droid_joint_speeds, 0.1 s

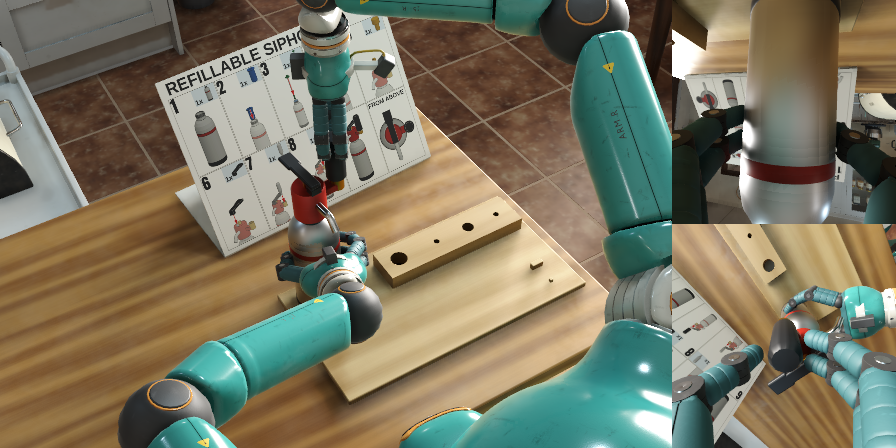R joints 133 65 -112 74 -55 90 79, 531 -276 1147, -1 0 -100, -63 77 1, 34, tips 0 -26 145, 12 25 147, -12 25 146. L joints 101 13 -93 87 18 -56 7, 537 -232 959, 74 -50 -44, 56 83 -1, 64, tips 0 45 145, 12 -36 147, -12 -36 147. Torso joints 470. Base. Camera -118 390 1916, 50 -50 -71, -75 -66 -6

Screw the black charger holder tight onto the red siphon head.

[-0.08, 0.01, 0.14, -0.01, -0.09, 0.05, -2.12, 0.73, 0.000, 0.000, 0.000, 0.000, 0.000, 0.000, 0.000, 0.000, 0.000, 0.00, 0.00, 0.00, 0.00, 0.00, 0.00, 0.00, 0.61, 0.000, 0.000, 0.000, 0.000, 0.000, 0.000, 0.000, 0.000, 0.000, 0.000, 0.000, 0.000, 0.00]
